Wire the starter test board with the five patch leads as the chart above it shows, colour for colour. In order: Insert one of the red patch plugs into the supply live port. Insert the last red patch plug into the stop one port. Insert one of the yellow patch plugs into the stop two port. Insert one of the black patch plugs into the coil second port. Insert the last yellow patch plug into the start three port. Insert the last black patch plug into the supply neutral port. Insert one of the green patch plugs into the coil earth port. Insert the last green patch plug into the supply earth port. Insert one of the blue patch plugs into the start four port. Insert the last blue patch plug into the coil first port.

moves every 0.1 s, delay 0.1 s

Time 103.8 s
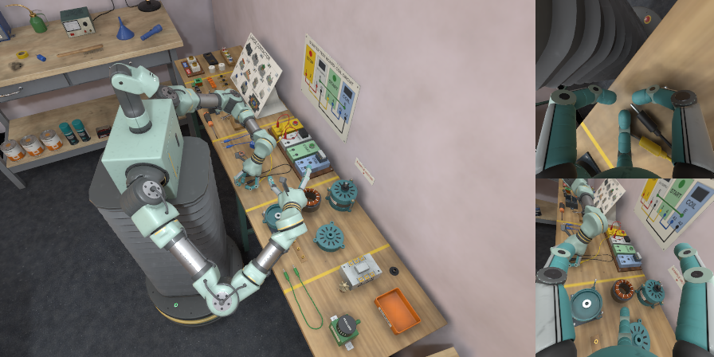C552 R520732421509534594598511486142t500418647i571541647m429541647e465741325 L469806475453584471490527596025t500520632i518489632m482489632e455742547

L513501509m501501500
L510502507
hold
hold
L500502501t500502501
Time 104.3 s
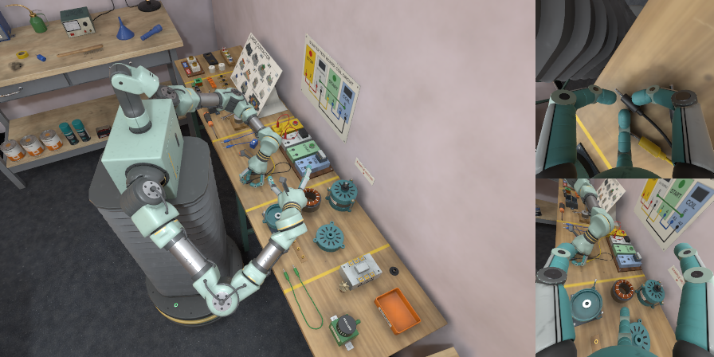C552 R520732420509534594598511486142t500418647i571541647m429541647e465741325 L474806478453584471490527596024t500520632i518489632m483490632e457740547

Lm499500501
Lt500502502
Lm498501501
Lt500503502
Lt500497501i497502500m502503500
Lt500495500i496502500m504503500
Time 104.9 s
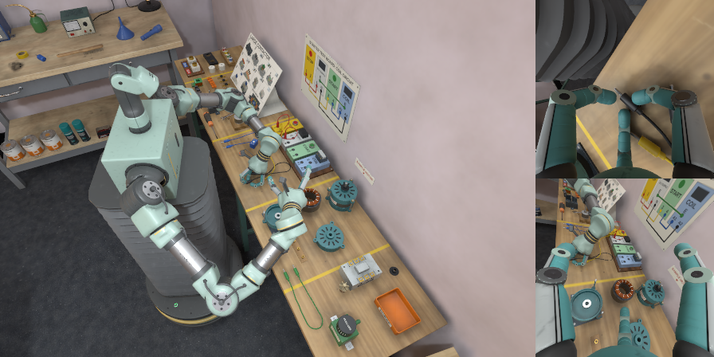C552 R520732420509534594598511486142t500418647i571541647m429541647e465741325 L475806478454584472490527596024t500520632i518489632m483490633e457740547

Li496502500
Lt500496500i496502500m504503500
Lt500496500i496503500m504503500
Lt500501500i496503500m500501500
Lt500500499i499501499m502502498
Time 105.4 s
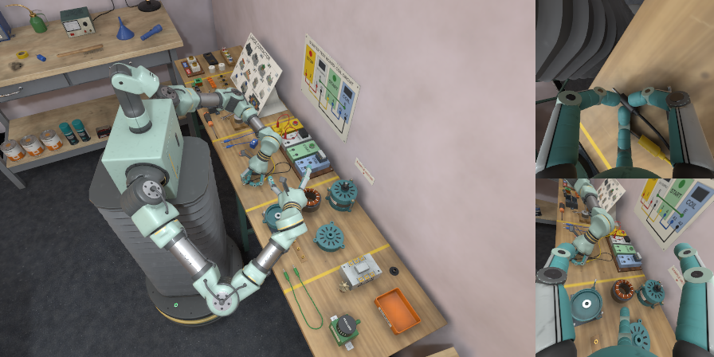C552 R520732421509534594598511486142t500418647i571541647m429541647e465741325 L475806478454584472490527596013t500514633i513492632m488492633e457740547

Lt500498498i497502498m504503496
Lt500497498i497501498
hold
Li498500500
Li499500501
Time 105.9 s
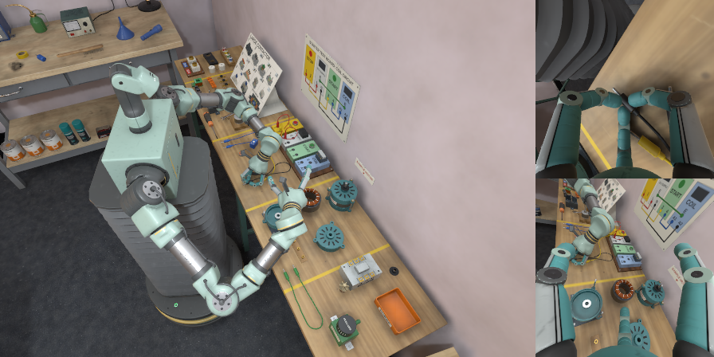C552 R520732421509534594598511486142t500418647i571541647m429541647e465741325 L475806478454584471490527596011t500514632i511493630m489492632e457740547

Li500500501m503504498
hold
L499502500
hold
L498501500
L499498500
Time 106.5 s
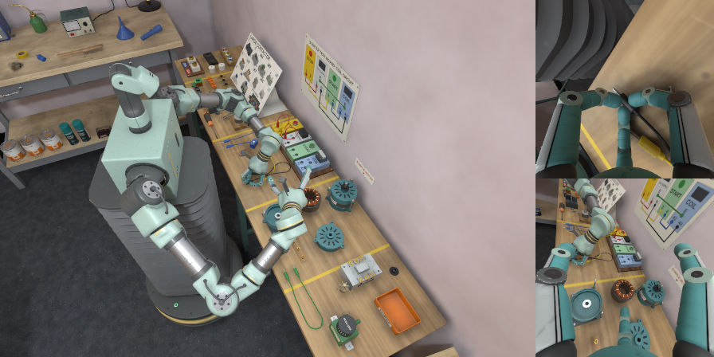C552 R520732421509534594598511486142t500418647i571541647m429541647e465741325 L475806478453584471490527596011t500514632i511493630m489492632e457740547

L500494501
L501488502
L501482502i502499502m501504498
L500485501
L499491500
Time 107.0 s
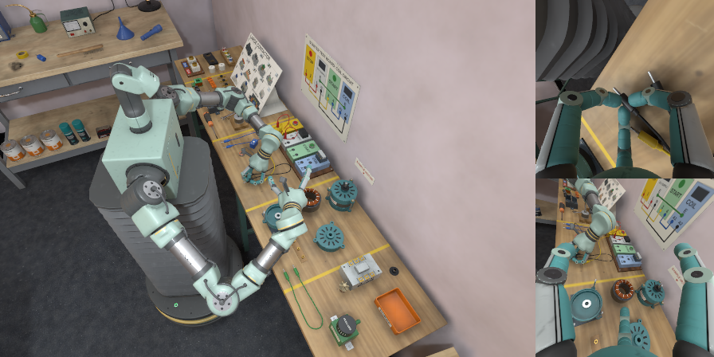C552 R521732421509534594598511486142t500418647i571541647m429541647e465741325 L476803479454584471490527596012t500514632i512493632m489493632e457739547

hold
hold
hold
L501489501t500496498i497502498m505505496
L503479502t500495497i495503497m506506495
L504472503
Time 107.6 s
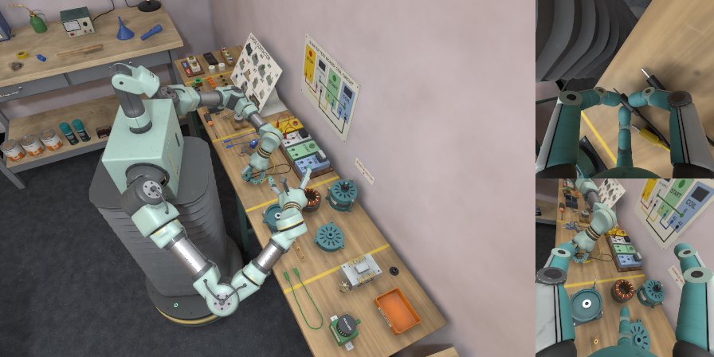C552 R521732421509534594598511486142t500418647i571541647m429541647e465741325 L476801479453584471490527596012t500514632i513493632m488493632e457738548

L503474503t500494496m507506494
L501482502i499501500
hold
L499497500
hold
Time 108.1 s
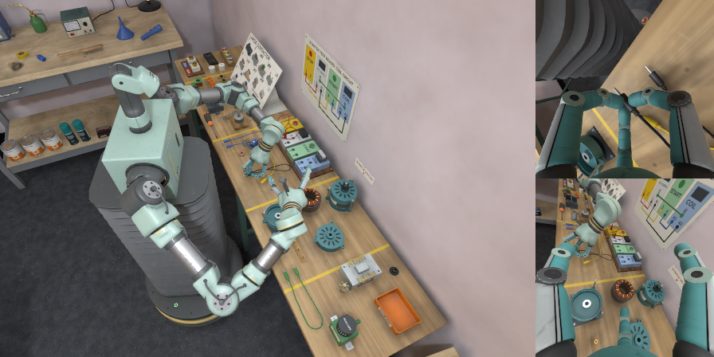C552 R520732421509534594598511486142t500418647i571541647m429541647e465741325 L477792480454584471490527596009t500514632i509495630m489493632e459733550

Li500500501m507507494
hold
L499497500t500491494i497502499m510509491
L499494500t500489493i494503498m512511489
L499493500t500489492
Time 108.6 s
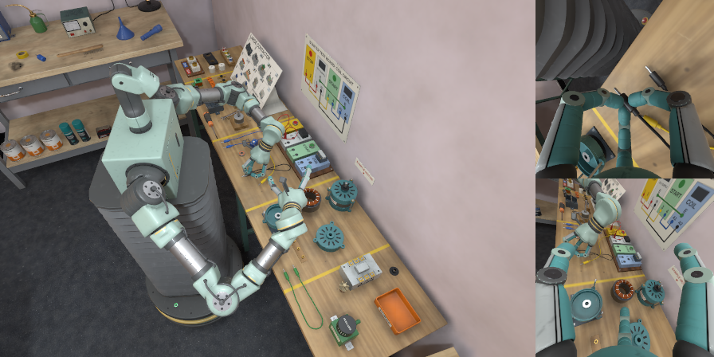C552 R520732421509534594598511486142t500418647i571541647m429541647e465741325 L477792480453584471490527596009t500514632i509495630m489493632e459733550

Lm513511488
Li498502500
hold
Lm513512487
hold
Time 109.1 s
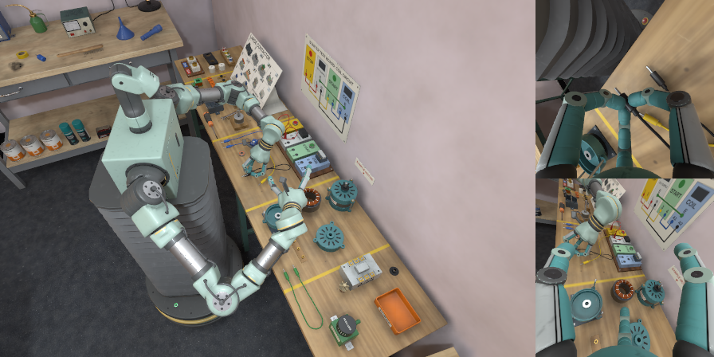C552 R520732421509534594598511486142t500418647i571541647m429541647e465741325 L477791480454584471490527596007t500514632i507496629m489493633e459732550

Li499500502
hold
Lt500488490i504498505m513513486
Li499500503
Lt500488491i494503501
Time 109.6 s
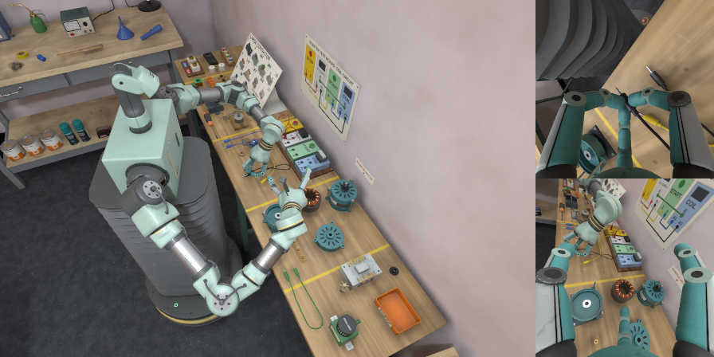C552 R520732421509534594598511486142t500418647i571541647m429541647e465741325 L477791480453584471490527596009t500514632i509495630m489493633e459732550

Li493503501
Li493503501
hold
Li493503500
hold
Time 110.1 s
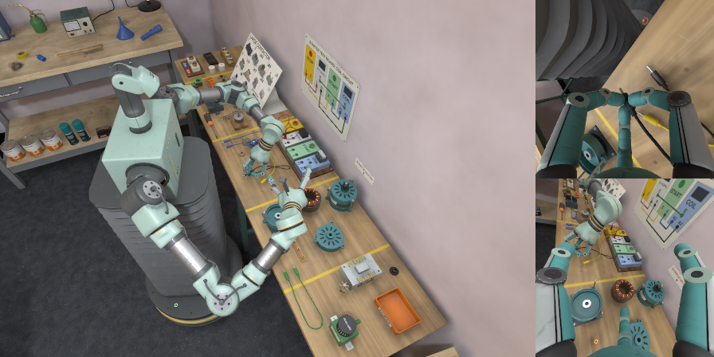C552 R520732421509534594598511486142t500418647i571541647m429541647e465741325 L477791480453584471490527596008t500514633i508496636m489493633e459732550

hold
hold
hold
hold
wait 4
L504493501498503497500
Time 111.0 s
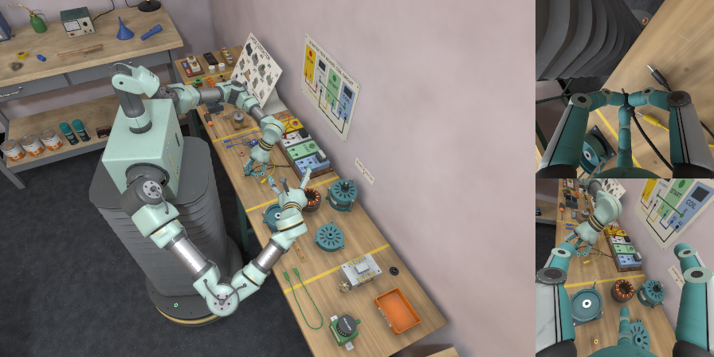C552 R520732421509534594598511486142t500418647i571541647m429541647e465741325 L477791480453584471490527596008t500514633i507496638m488493633e459732550

L509487502496507493500
L518478504494513488500
L523471505492517484500
L530464507491522480500
L535461508490525477500
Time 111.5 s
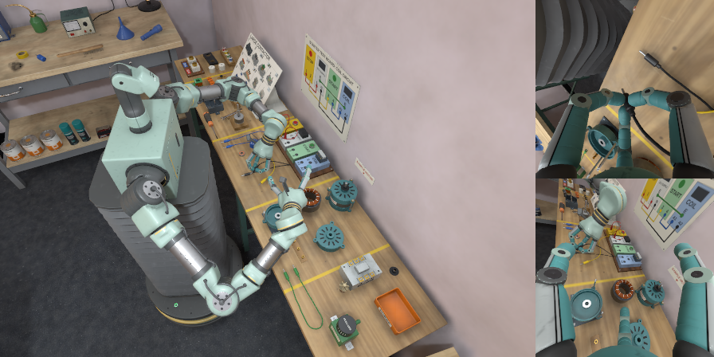C552 R520732421509534594598511486142t500418647i571541647m429541647e465741325 L484784481461588471509534593008t500514633i507496638m488493633e460728551

L540464509491528475500
L543471510492528475500
L547481510494529475500
L550490511495529475500
L553497511497530475500
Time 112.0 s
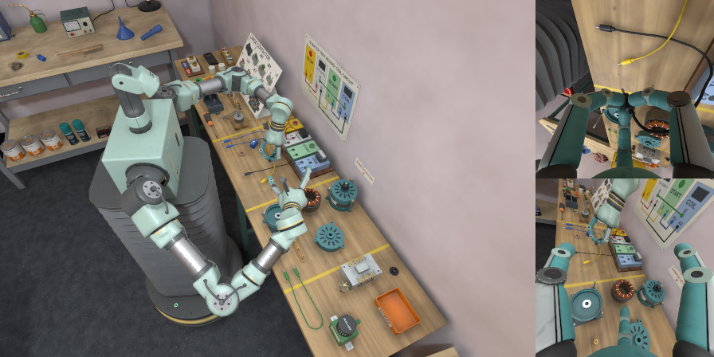C552 R520732421509534594598511486142t500418647i571541647m429541647e465741325 L503772485483594472557533575008t500514633i507496638m488493633e463716553

L554501512498530475500
L554503512500530475500
L555504513501530475500
L554506512503530475500
L552511512504528476500
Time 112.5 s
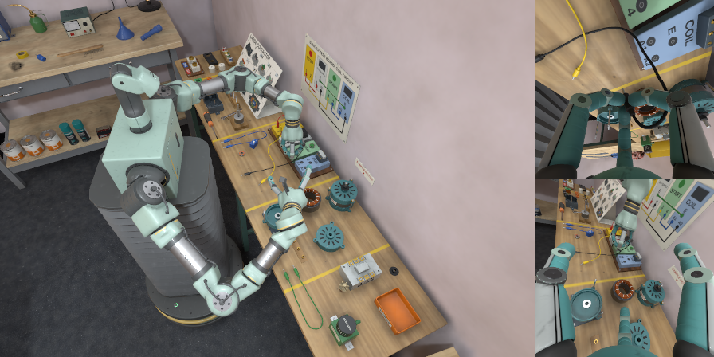C552 R520732421509534594598511486142t500418647i571541647m429541647e465741325 L528773491505596472591507540008t500514633i507496638m488493633e467714549

L538523508503521482500
L522535505502513489500
L508537502501506495500
L501530501
L499516500
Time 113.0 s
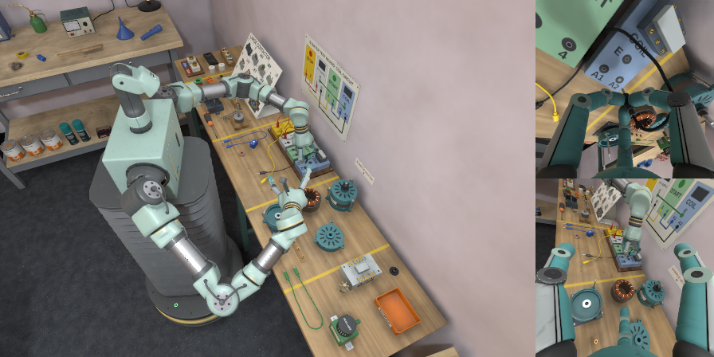C552 R521732421509534594598511486142t500418647i571541647m429541647e465741325 L541785493518595473598487516008t500514633i507496638m488493633e470719544

hold
hold
hold
L499499500
hold
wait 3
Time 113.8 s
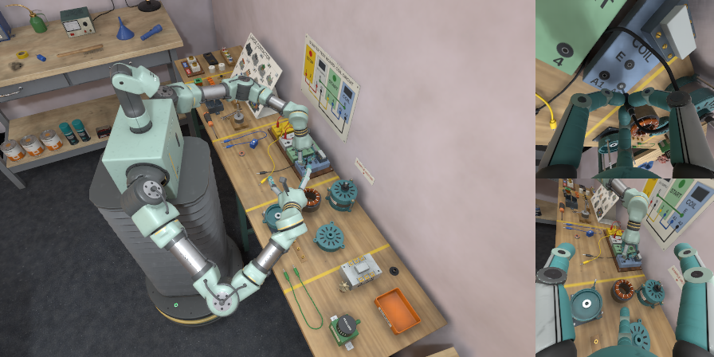C552 R520732421509534594598511486142t500418647i571541647m429541647e465741325 L541788493518595473598486516008t500514633i507496638m488493633e469722544

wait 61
L498500500
L498501500
L498503500500500499500
L499503500
L499503500
L499503500
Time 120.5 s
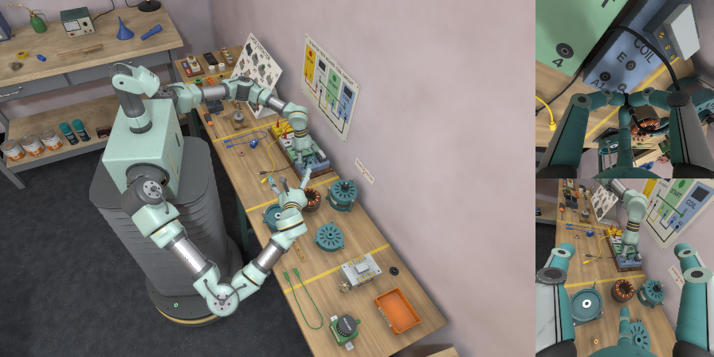C552 R520732421509534594598511486142t500418647i571541647m429541647e465741325 L541789493518595473598486516008t500514633i507496638m488493633e469722544

L499503500
L499504500
L500503501
Li506498505
L499501501i507497505
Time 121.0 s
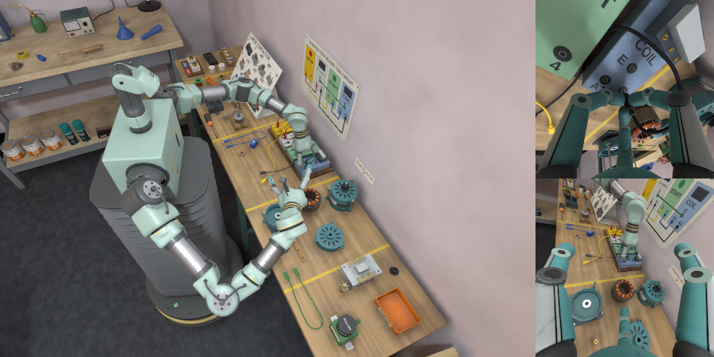C552 R520732421509534594598511486142t500418647i571541647m429541647e465741325 L541791494519594473598485516008t500514633i507496638m488493633e469723543

L497502501i509497505
L497502501i505498503
L497503500i500500501
L498503500i497501499
L499503500
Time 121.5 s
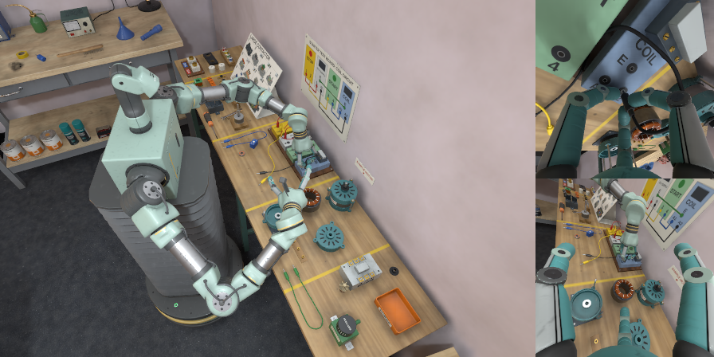C552 R520732420509534594598511486142t500418647i571541647m429541647e465741325 L541791493519594473598485516013t500514632i515493644m489493632e469724543

L499503501
L498503502
hold
hold
hold
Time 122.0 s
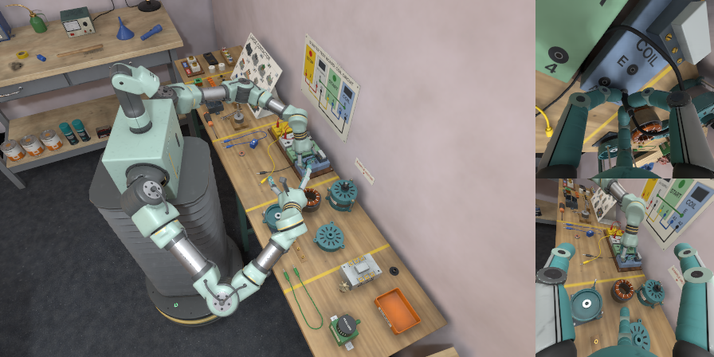C552 R520732420509534594598511486142t500418647i571541647m429541647e465741325 L541792493519594473598485516011t500514632i512494642m489493632e469724543

hold
Lt500506501i504497490m494498501
Lt500508501m492497501
Lt500508501i505497493m491496501
Lt500504501m495497501
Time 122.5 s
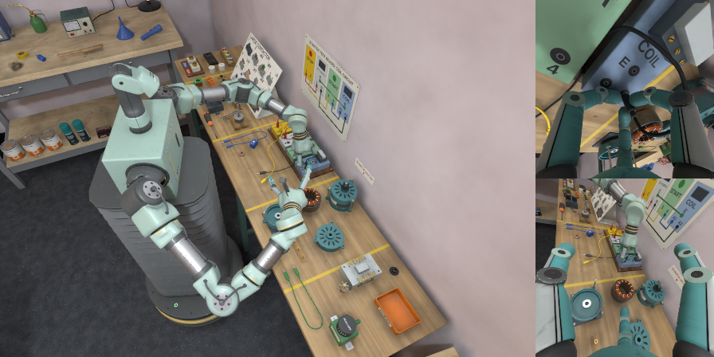C552 R520732421509534594598511486142t500418647i571541647m429541647e465741325 L541793494519594473598485516017t500518632i514492634m486492632e469725543

Lt500499500m500499500
Lm502501500
L499497499501500501500
L500495499503500502500
L501492498506499504500
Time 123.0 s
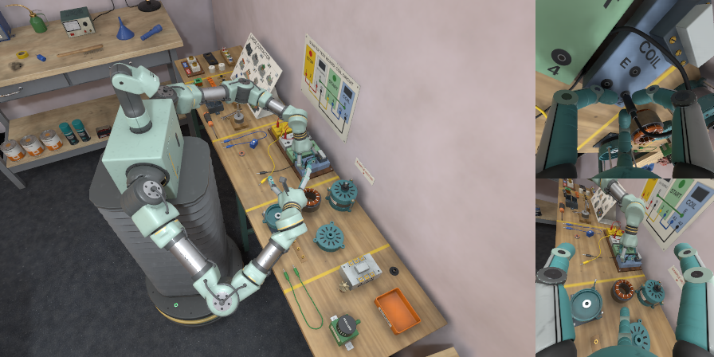C552 R520732421509534594598511486142t500418647i571541647m429541647e465741325 L541793494518595473598486516023t500520633i517491633m483490633e469724543

L501488497509499506500
L502486496511499507500
L501487496511500506500
L501491497508500504500
L500494499
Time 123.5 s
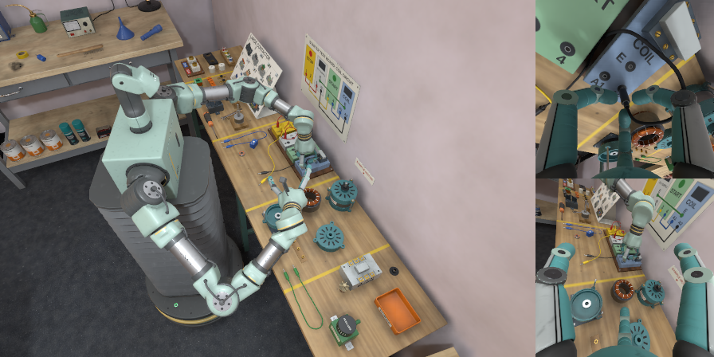C552 R521732421509534594598511486142t500418647i571541647m429541647e465741325 L542789493510599487598492516023t500520633i517491633m483490633e475719537

L499497500502500501500
hold
hold
hold
Lt500495500i495502500m504503500
hold
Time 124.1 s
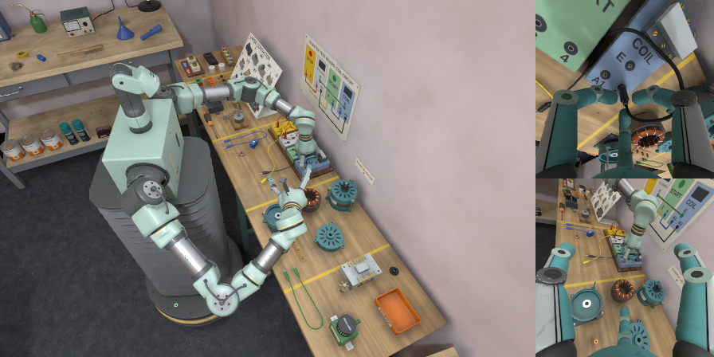C552 R520732421509534594598511486142t500418647i571541647m429541647e465741325 L542788493509599489599493515023t500519633i517491633m483490633e477717535

Lt500496500i495502500m505502500
Lt500496500i495503500m505502500
Lt500496500i496503500m505502500
Lt500496500i495503500m505503500
Lt500496500i499500500m505503500
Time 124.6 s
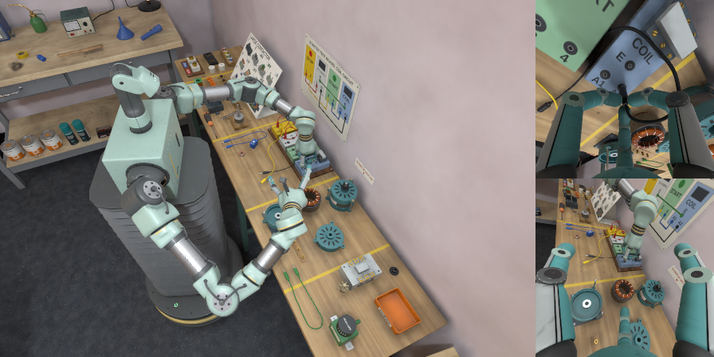C552 R520732421509534594598511486142t500418647i571541647m429541647e465741325 L542788493509599489599493515008t500512633i510494633m490494633e477717535

Lt500497498i495503496m504503496
Lt500491493i486508488m513508488
Lt500485488i478513480m520512480
Lt500486490i480512482m518511484
Lt500486490i479512481m519511483
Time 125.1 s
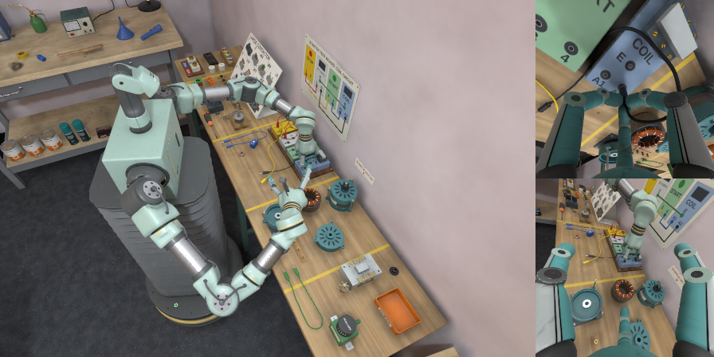C552 R520732421509534594598511486142t500418647i571541647m429541647e465741325 L542788493509599489599493515004t500510632i510494633m493496632e477717535

Lt500484488i477514478m520512481
Lt500483487i475515475m522513478
L500501499t500482485i474515473m523514476
L500504499
L500508499
L499512499
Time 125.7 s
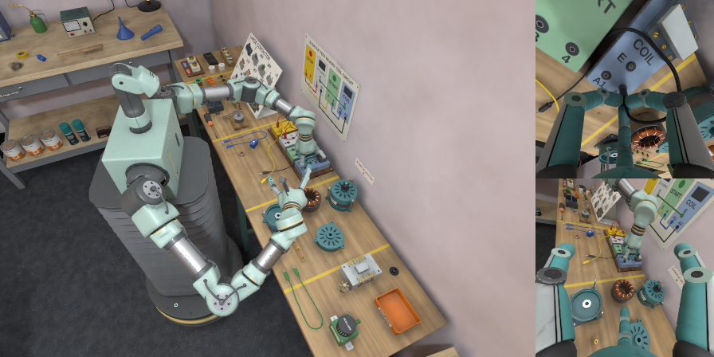C552 R520732421509534594598511486142t500418647i571541647m429541647e465741325 L542788493509599490599493516004t500509632i510494634m493495632e477717535

L499514499
L499515499
L499515499
hold
hold
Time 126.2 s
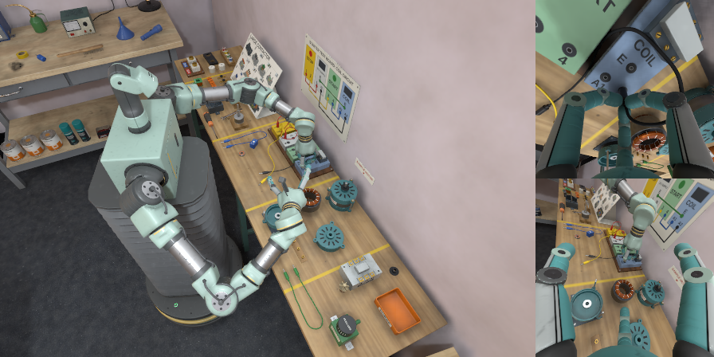C552 R520732420509534594598511486142t500418647i571541647m429541647e465741325 L542790493509599490598492516004t500509631i510494633m492495631e477718534

hold
L499510500t500485489i476514477m521513481
L499507500t500495495i487508488m510506491
L499503500t500507500i502500497m495498499
L499499500t500511502i508496499m490495501
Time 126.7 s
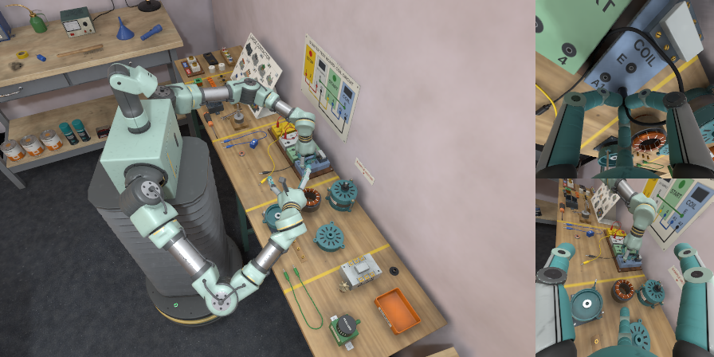C552 R520732420509534594598511486142t500418647i571541647m429541647e465741326 L542790493509599490599493516004t500509631i510494633m492495631e477718534

L499497500499500500500t500512504i509495501m488494504
L498494500t500507502
L497485500t500502501i503499501m497498502
L497475500i500500501
L497461500498494502500t500499500i499500500m501500500
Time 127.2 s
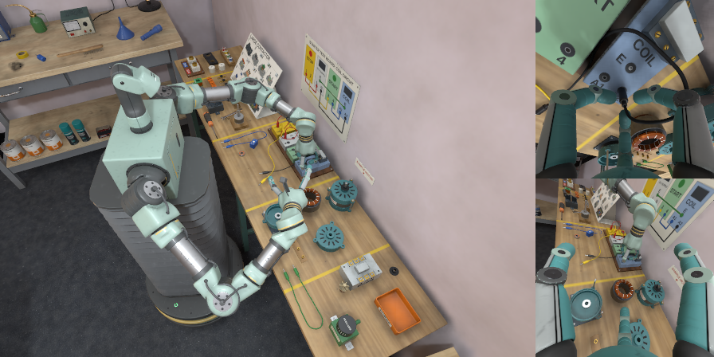C552 R521732421509534594598511486142t500418647i571541647m429541647e465741325 L542790493508599489599493515027t500521633i519489633m481489633e477717535

L495453500497488505500
L493449500494478509500
L489451500493471512500
L485460500493466514500
L481470500494465516500
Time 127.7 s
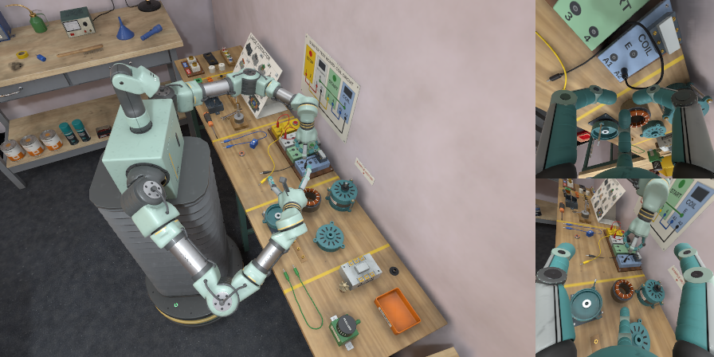C552 R521732421509534594598511486142t500418647i571541647m429541647e465741325 L540771492503599485593503536025t500521633i518489633m482489633e477708538

L476486500494465517500
L471500500495466517500
L465514500496466518500
L463522500497466519500
L461526499498466520500
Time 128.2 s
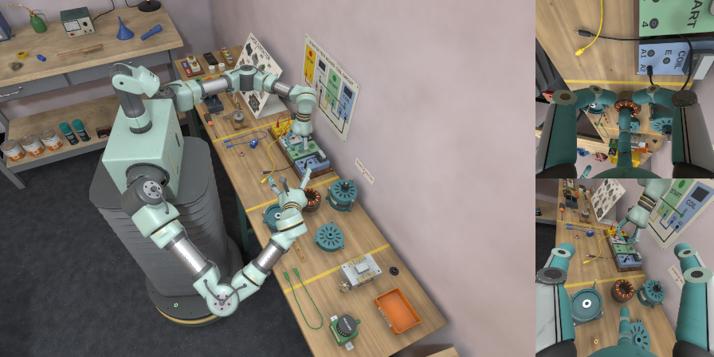C552 R520732421509534594598511486142t500418647i571541647m429541647e465741325 L530766492490596475560526576025t500520633i518489633m482489633e474708542

L461527499499466520500
L461527499501467521500
L461527499501467521500
L461527498502468522500
L462528497503470522500
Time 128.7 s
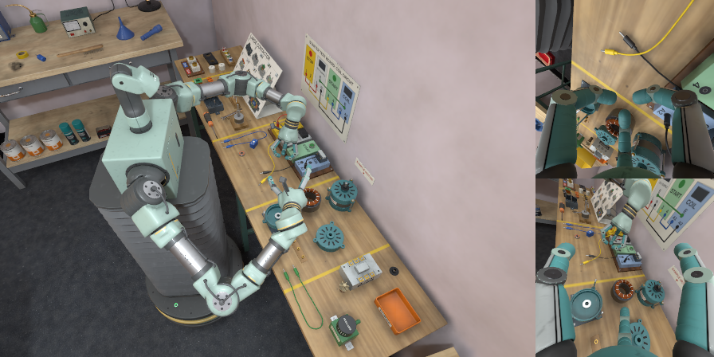C552 R520732421509534594598511486142t500418647i571541647m429541647e465741325 L513778492476591465506537593025t500520633i518489633m482489633e466719548

L466531493503474519500
L471535489503479516500
L479532486502486511500
L486525488501492507500
L493514492
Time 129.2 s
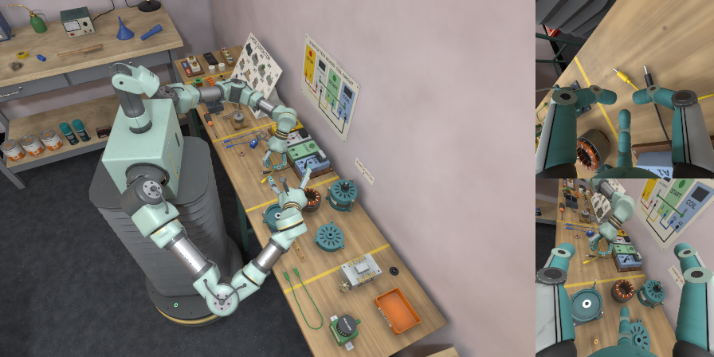C552 R520732421509534594598511486142t500418647i571541647m429541647e465741325 L499791488467585458463529588025t500520633i518489633m482489633e459731550

hold
hold
L498499500
hold
L498500499
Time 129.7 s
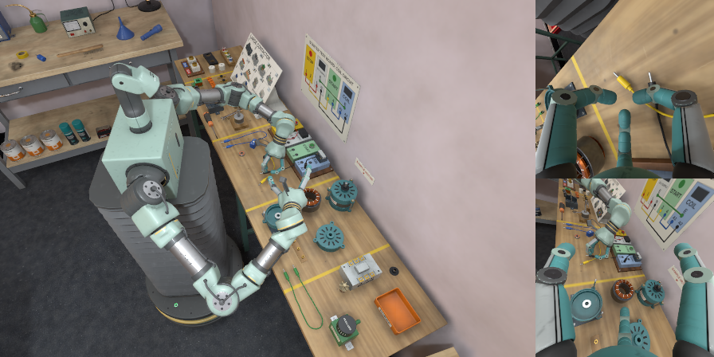C552 R520732421509534594598511486142t500418647i571541647m429541647e465741325 L498795486466584458460528587025t500520633i518489633m482489633e459734549

L495505496
L491513491500502500500
L486521486501503500500
L484525483501503500500
L486523486
